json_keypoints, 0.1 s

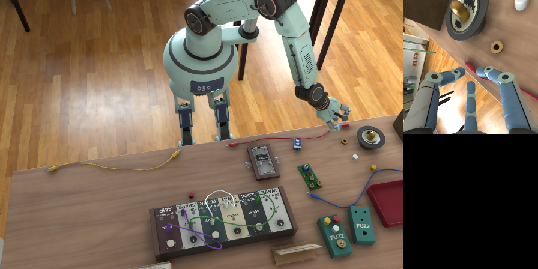R 367 461 49, 5 67 -75, -5 -74 -67, 25, tips 0 -20 146, 18 11 147, -18 11 147. Base. Camera 1172 -248 1199, -58 12 -80, 19 98 1
{"arm": {"points": [361.3, 380.9, 138.3, 368.2, 477.6, 64.0, 365.7, 443.9, 33.7], "thumb": [0.0, -20.5, 146.3], "index": [18.0, 10.8, 146.8], "middle": [-17.8, 10.7, 146.7]}, "base": [0.0, 0.0, 0.000]}

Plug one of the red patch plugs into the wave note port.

{"arm": {"points": [362.5, 387.3, 135.6, 367.6, 482.9, 59.7, 365.7, 448.3, 29.8], "thumb": [0.0, -20.6, 146.3], "index": [18.0, 10.7, 146.8], "middle": [-17.7, 10.7, 146.7]}, "base": [0.2, -0.1, 0.000]}
